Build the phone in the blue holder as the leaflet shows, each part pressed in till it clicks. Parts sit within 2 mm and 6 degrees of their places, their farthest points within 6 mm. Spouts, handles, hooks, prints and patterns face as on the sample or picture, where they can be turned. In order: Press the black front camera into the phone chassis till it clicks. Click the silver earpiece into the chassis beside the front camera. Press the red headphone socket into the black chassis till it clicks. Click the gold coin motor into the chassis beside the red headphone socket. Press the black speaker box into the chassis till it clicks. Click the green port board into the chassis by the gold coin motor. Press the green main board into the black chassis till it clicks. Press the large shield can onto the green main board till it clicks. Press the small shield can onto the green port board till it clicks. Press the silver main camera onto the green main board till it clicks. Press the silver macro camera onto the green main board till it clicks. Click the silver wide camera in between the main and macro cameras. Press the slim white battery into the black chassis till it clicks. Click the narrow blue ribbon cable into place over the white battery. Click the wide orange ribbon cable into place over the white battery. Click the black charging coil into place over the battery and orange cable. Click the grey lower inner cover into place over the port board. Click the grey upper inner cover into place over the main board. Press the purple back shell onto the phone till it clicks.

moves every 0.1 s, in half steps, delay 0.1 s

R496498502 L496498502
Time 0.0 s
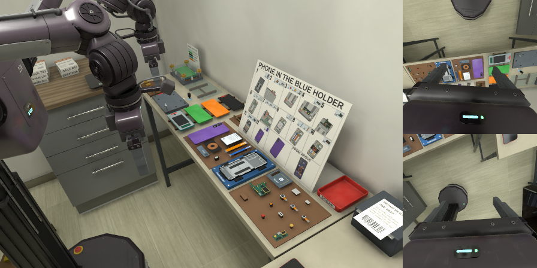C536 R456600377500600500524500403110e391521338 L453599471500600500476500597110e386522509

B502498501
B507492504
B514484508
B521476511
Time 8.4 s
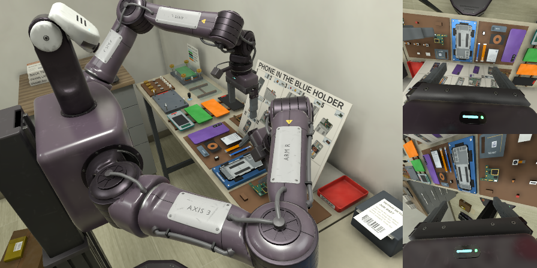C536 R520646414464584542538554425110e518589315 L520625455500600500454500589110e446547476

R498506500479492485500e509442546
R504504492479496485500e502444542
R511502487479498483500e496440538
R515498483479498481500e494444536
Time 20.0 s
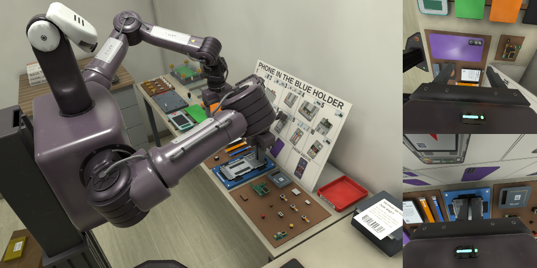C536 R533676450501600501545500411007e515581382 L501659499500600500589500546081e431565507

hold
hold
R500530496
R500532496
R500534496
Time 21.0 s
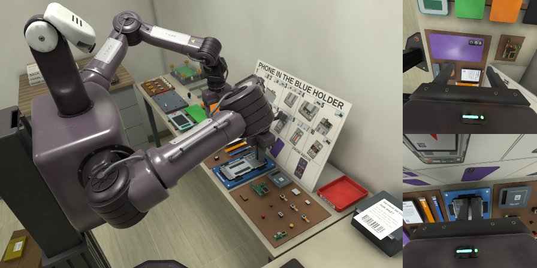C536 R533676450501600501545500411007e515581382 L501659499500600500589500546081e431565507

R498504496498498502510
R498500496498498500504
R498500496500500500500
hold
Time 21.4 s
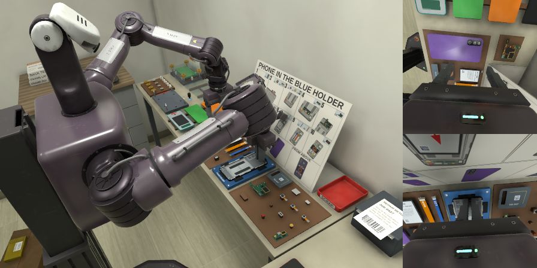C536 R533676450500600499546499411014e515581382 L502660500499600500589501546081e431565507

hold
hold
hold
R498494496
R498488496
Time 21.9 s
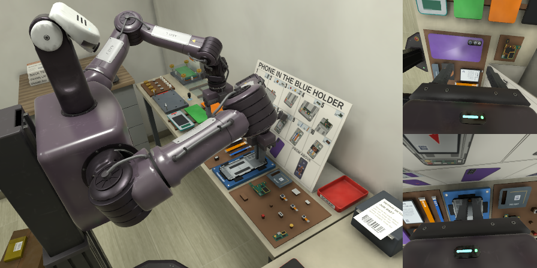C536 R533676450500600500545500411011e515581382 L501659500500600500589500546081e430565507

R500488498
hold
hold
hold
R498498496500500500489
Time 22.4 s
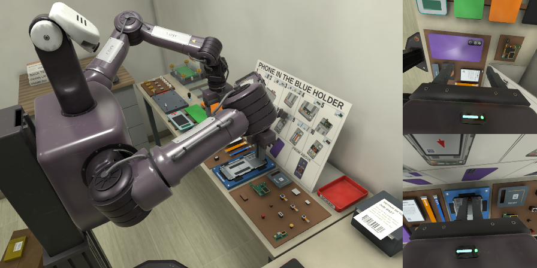C536 R533674450500600500545500411011e515580381 L501659500500600500589500546081e430565507

hold
hold
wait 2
R500500498
R500502498
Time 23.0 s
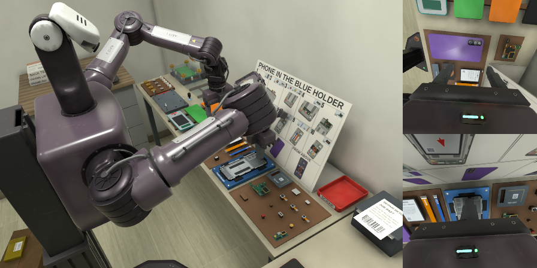C536 R533674450500600500545500411000e515580381 L501659499500600500589500546081e431565507

R498504496
R498508496
R498514496
R500516498
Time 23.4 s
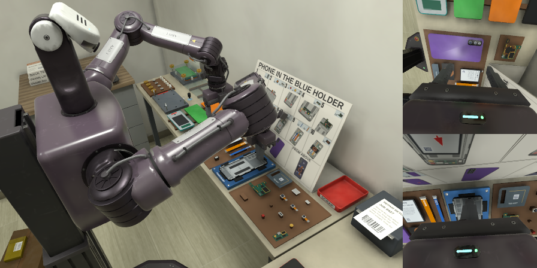C536 R533675450500600500545500411000e515581382 L501659499500600500589500546081e431565507

R500522498
R500526498500500500500
hold
hold
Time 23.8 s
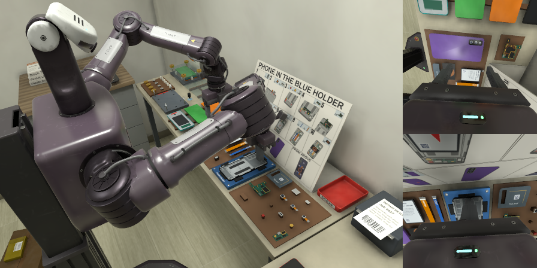C536 R533676450501600500545500411000e515581382 L501659499500600500589500545081e431565507

hold
hold
R500512496
R500498498
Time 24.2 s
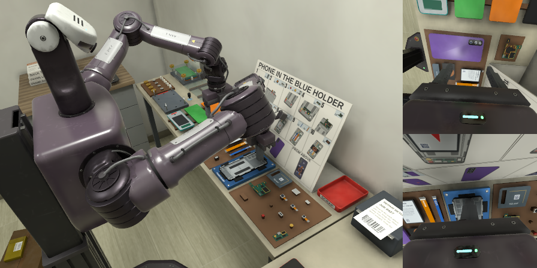C536 R533676450501600500545500411000e515581382 L501659499500600500589500545081e431565507

R498490498
R498482494500498500514
R499480476500486500500
R499486456502470500500
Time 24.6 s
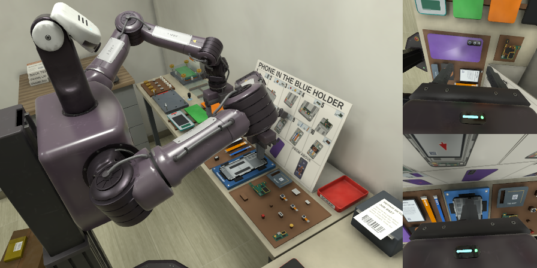C536 R533673450500600500547500412000e515580381 L502659500500600500589501546081e431565507

R504490432500452500500
R507490415500440500500e514468433
R509490409500434500500e510466427
R507492409500434500500e506470428
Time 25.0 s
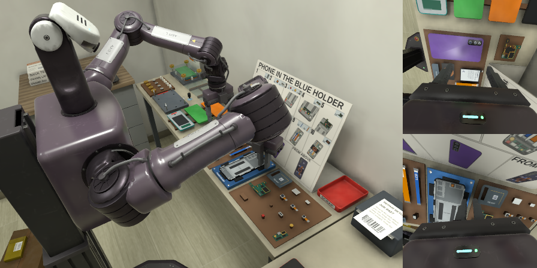C536 R535671435500600500577500436014e519574368 L502659499500600500589500546081e431565507

R505496410500434500500e504478428
R507498409498432500500e505494424
R507500409498432500500e507510421
R507504407498434500500e503514420
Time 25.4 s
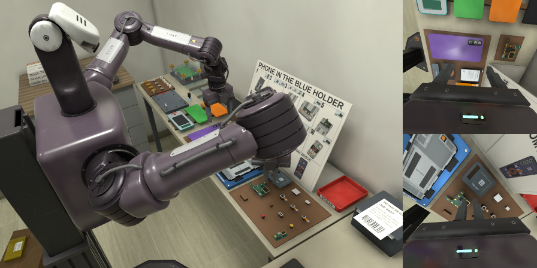C536 R536671415501600500598499483014e520569350 L501659499500600500589500546081e431565507

R507506407498434500500e499518420
R507506413500434500500e493518424
R504506430500446500500e491510442
R503506450498462500500e496516460
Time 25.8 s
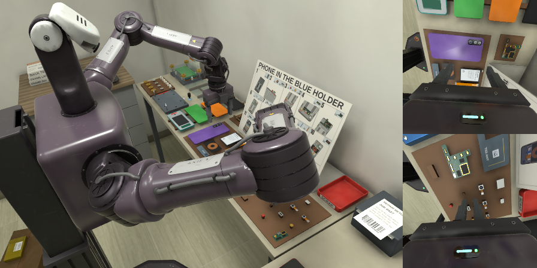C536 R538672394500600501594499535014e518573328 L502659499500600500589500546081e431565507

R500502470498478500500e501520478
R499502486498488500500e501512490
R500500496
hold
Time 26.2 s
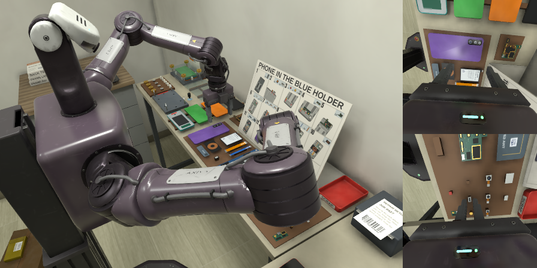C536 R539673390500600500589500546014e518576324 L502659499499600500589501546081e431565507

hold
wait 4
R496500500
hold
R498498500
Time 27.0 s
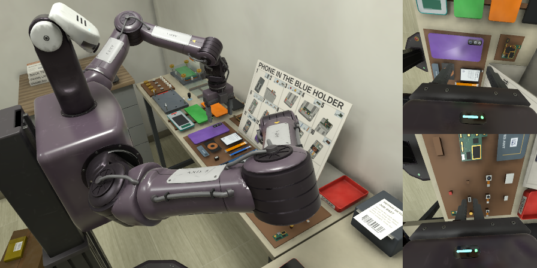C536 R538673390500600500589500545014e518575324 L502659499500600500589500546081e431565507

hold
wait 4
R498508500
R496516500502500500500
R496516498
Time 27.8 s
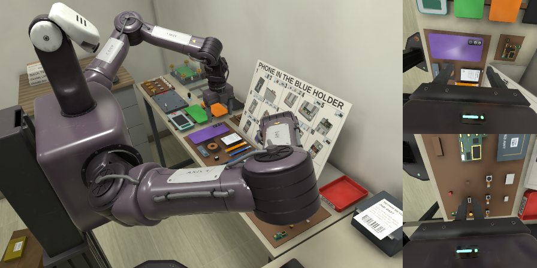C536 R538675390500600500589500545014e519576324 L502659499500600500589500546081e431565507

R498510498
R498506500
R498504500
hold
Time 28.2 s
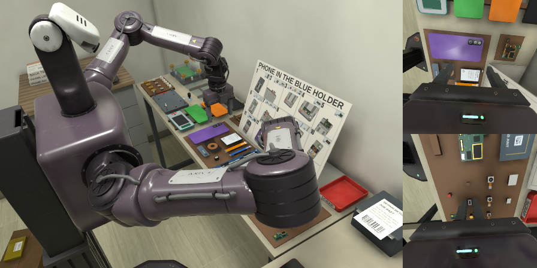C536 R538677390500600500589500545014e519577324 L502659499500600500589500546081e431565507

hold
R498498500500500500493
hold
hold
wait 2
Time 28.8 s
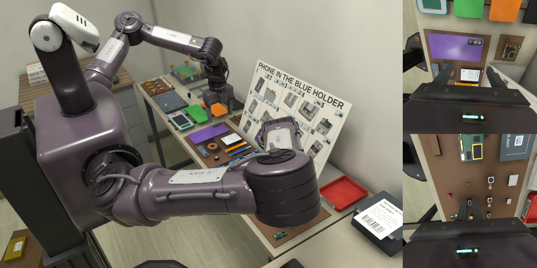C536 R538677390500600500589500545008e519577325 L502659499500600500589500546081e431565507

hold
R498498498500500500497
hold
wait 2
R498488500
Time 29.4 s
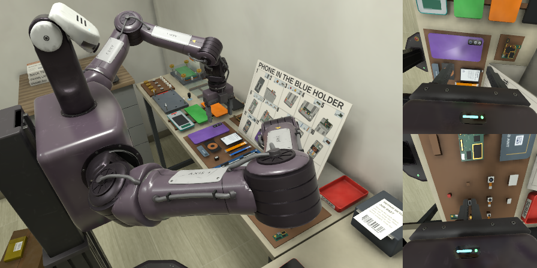C536 R538677390500600500589500545007e519577325 L502659499500600500589500546081e431565507

R498478502
R497480518
R496488536
R496488560
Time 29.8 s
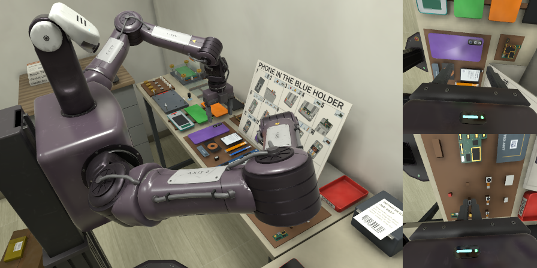C536 R538673393500600501589500545007e519576328 L501659499500600500589500546081e431565507

R495486578
R493488585e511492583
R493492585e505490586
R493492585e503500584
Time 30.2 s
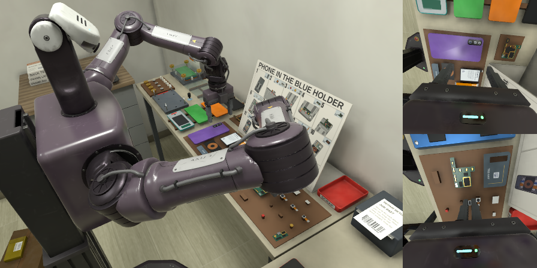C536 R538671408500600500589500545007e521575340 L502659499499600500589501546081e431565507

R493494585e499506584
R495500582
R495502584
R495504584
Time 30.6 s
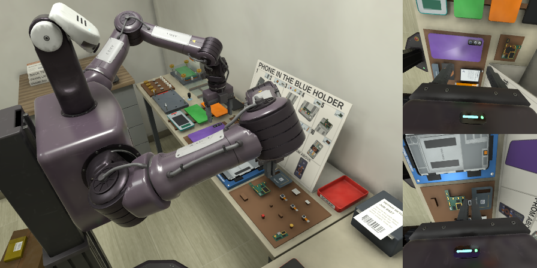C536 R537671427500600500589500545007e521575358 L501659499500600500589500546081e431565507

R495506580
R494506564
R497504544
R497504524
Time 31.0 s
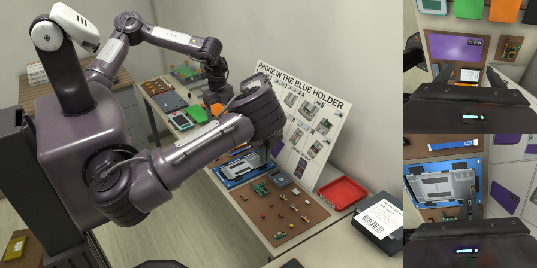C536 R536672446500600500589500545007e517579377 L501659500500600500589500546081e430565507

R501502510
hold
hold
R498498496
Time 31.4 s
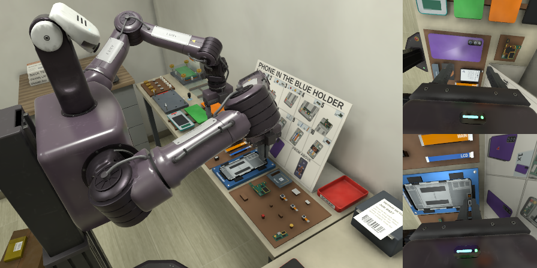C536 R536673448500600500589500545007e516580379 L501659499500600500589500546081e430565507

hold
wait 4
R500498494
hold
hold
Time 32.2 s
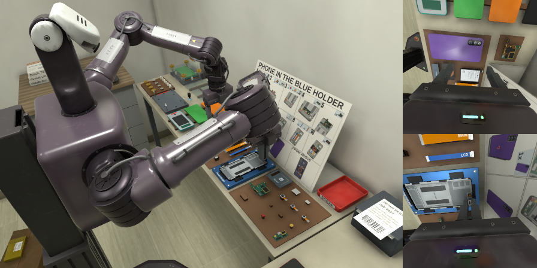C536 R536673448500600500589500545007e516579379 L501659500500600500589500546081e430565507

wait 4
R498504498
R500510498
R500512498
R498508498
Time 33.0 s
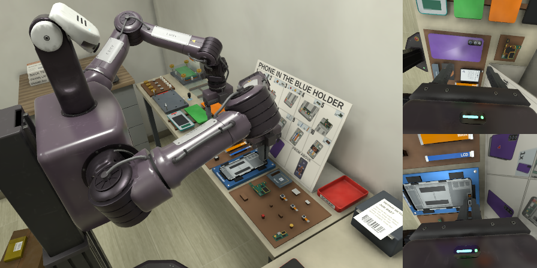C536 R536674448500600500589500545007e516580379 L501659499500600500589500546081e430565507

R498504496500500498500
R498502496500500498504
hold
hold
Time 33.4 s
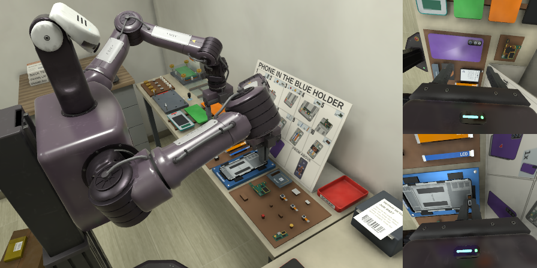C536 R536675448501600500589499545007e516581379 L501659499500600500589500546081e430565507

hold
hold
hold
hold
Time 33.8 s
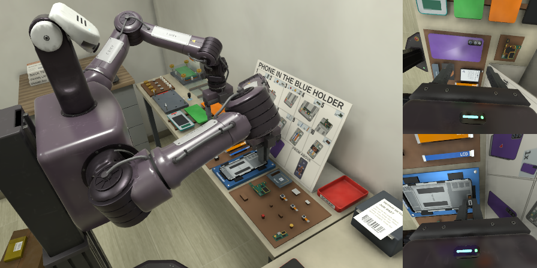C536 R536675448501600500589499545011e516581379 L501659499500600500589500546081e431565507

R500498498
R498494496
R490494493
R483496489
R487500491
R494504494
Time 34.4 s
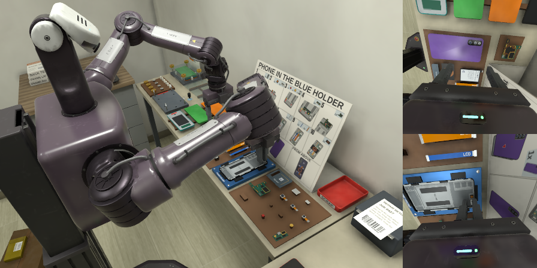C536 R534675447501600500589499545011e517580378 L501659500500600500589501546081e430565507

R498512496
R500516498e497504510
R500522496e498508508
R500526498
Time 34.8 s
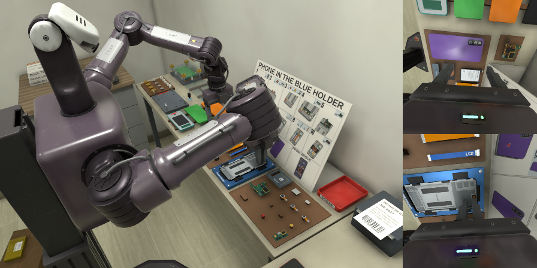C536 R533676447501600500589499545011e517580378 L501659499500600500589500546081e431565507

R500528496
hold
hold
hold
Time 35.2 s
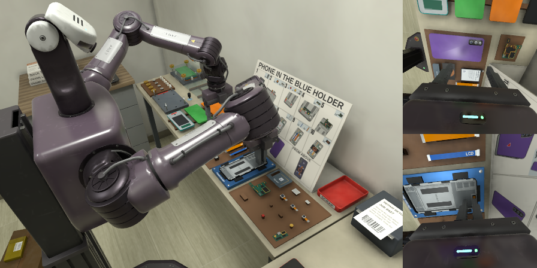C536 R533676447502600501589498545011e517580378 L501659499500600500589500545081e431565507

R500512496
R500498496
R500490498
R500482494500500500503
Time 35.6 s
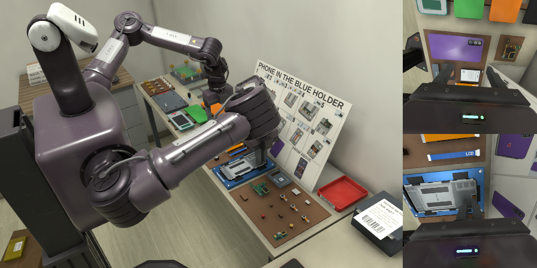C536 R533676447501600500589499545011e517580378 L502660500499600500589501546081e431565507

R495480478
R492484458
R490488434
R489490419
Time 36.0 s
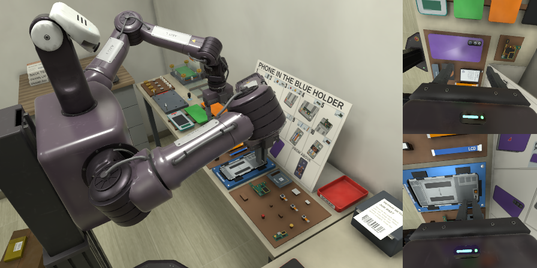C536 R533672441501600500589499545014e519577369 L501659500500600500589500546081e430565507

R489492411
R489492411e509488419
R487496413e503488424
R489498413
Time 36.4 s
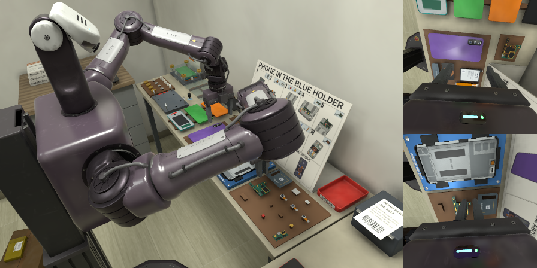C536 R531671424501600500589499545014e522575355 L502659499500600500589500546081e431565507

R489500413
R489502413
R487506413
R487508417
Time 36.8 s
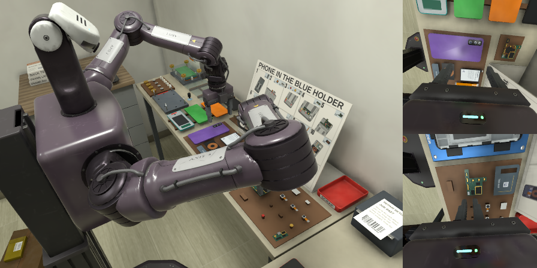C536 R528671405501600500589499545014e521575336 L501659499500600500589500546081e431565507

R490508432e485504443
R493506450
R494502472
R495500486
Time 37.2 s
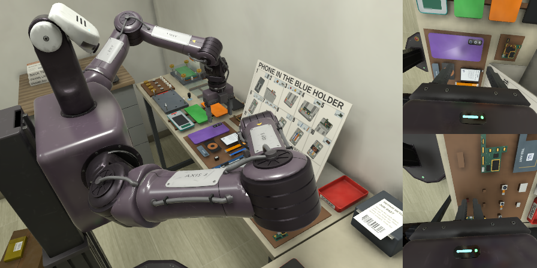C536 R527673390501600501589499545014e517576322 L501659499500600500589500546081e431565507

R498500494
hold
R498500500500498500500
hold
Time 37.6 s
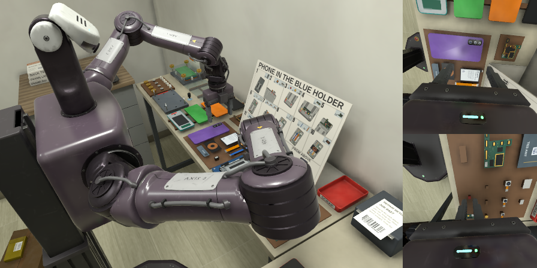C536 R526673388501600500589499546014e517577320 L502659499500600500589500546081e431565507

hold
R498498498
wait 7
R498498502
hold
hold
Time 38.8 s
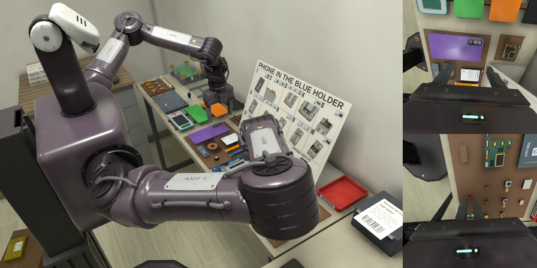C536 R526673389501600500589499546014e517576320 L502659499500600500589500546081e431565507

R498500500
hold
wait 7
R496506498500502500500
R496514498
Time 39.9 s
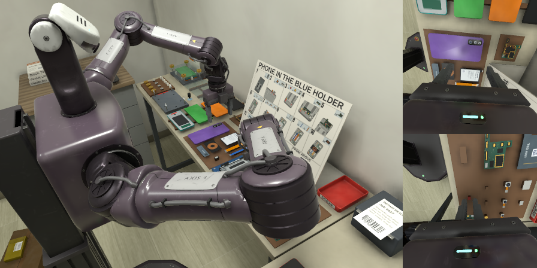C536 R526673389501600500589499546014e517576320 L502659499500600500589500546081e431565507

R498514498
R498510498
R498508498
R498504500
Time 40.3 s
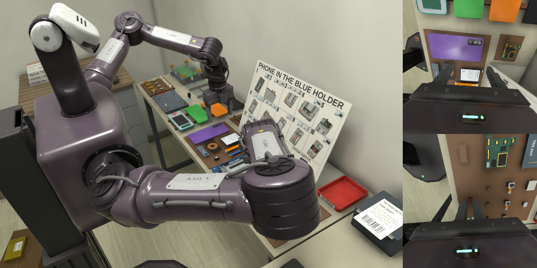C536 R526676388500600500589500545014e518578321 L502659499500600500589500546081e431565507

R498500500
hold
R498498498500500500493
hold
hold
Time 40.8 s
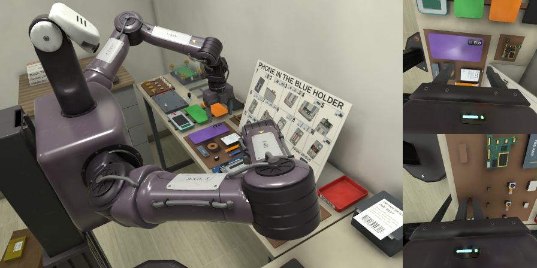C536 R526677388500600500589500545008e518578321 L502659499500600500589500546081e431565507

R498500500
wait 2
R498488500500500500497
R496478502
R489480517
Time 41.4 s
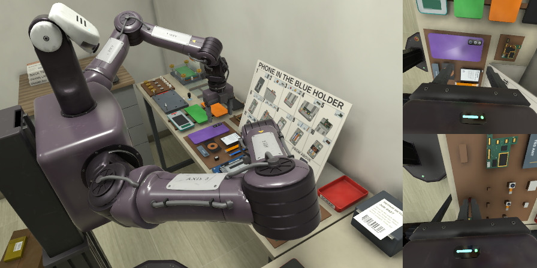C536 R526676389500600500589500545007e518578321 L502659499500600500589500546081e431565507

R480486533
R469488554
R462488570e516484573
R458490577e513484581
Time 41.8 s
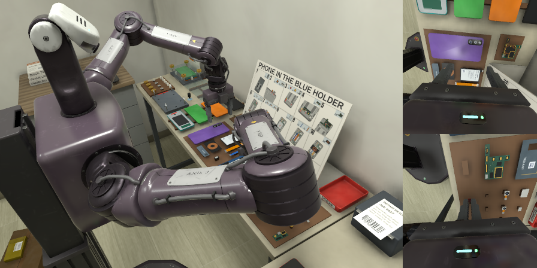C536 R522672396500600500589500545006e519576327 L502659499500600500589500546081e431565507

R456490577e509490582
R456494575e507496582
R458496575e503500582
R458500575e499504582
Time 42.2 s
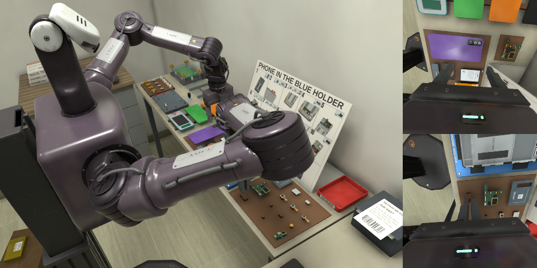C536 R512670415500600500589500545006e521573349 L502659499500600500589500546081e431565507

R458502575e495508582
R458504575e489508583
R458508571e485508579
R465508556
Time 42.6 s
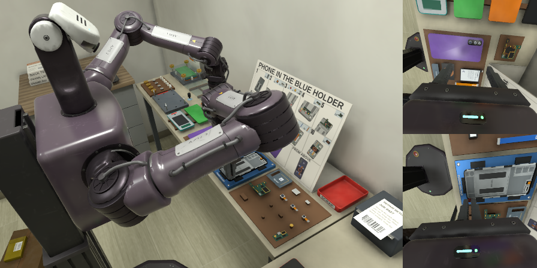C536 R504671430500600500589500545006e520574363 L502659499500600500589500546081e431565507

R476504539
R487502523
R494502508
R496500500
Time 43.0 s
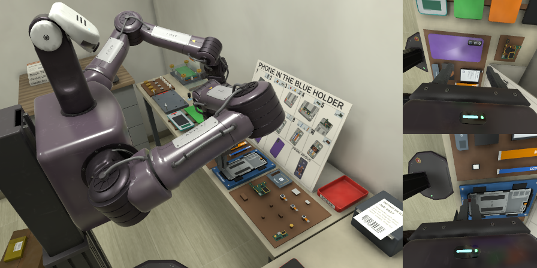C536 R499673440500600500589500545006e517576374 L501659500500600500589500546081e431565507

hold
hold
hold
hold
hold
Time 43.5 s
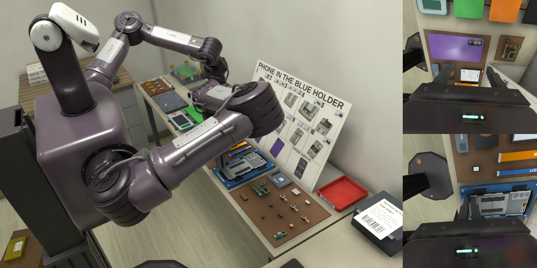C536 R498673440500600500589500545006e517576374 L501659499500600500589500546081e431565507

R502500496
hold
R500498496
hold
hold
